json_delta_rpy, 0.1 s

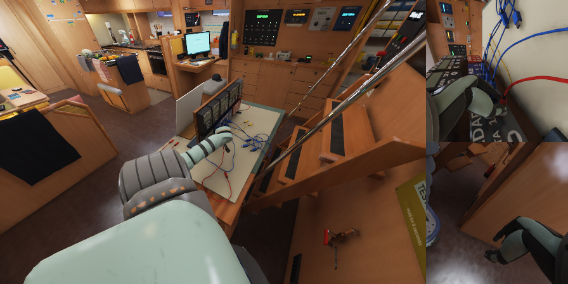R 132 -339 610, 0 0 -100, 99 17 0, 13, tips 13 22 105, 13 57 105, 6 37 62. L 348 649 912, -34 55 -76, -85 -52 0, 1, tips 13 -30 104, 16 -49 105, 6 -38 53. Base. Head 62 42. Camera 46 74 1489, 33 66 -68, 88 -47 -3

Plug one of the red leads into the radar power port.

{"left": {"grip": 0.00}}
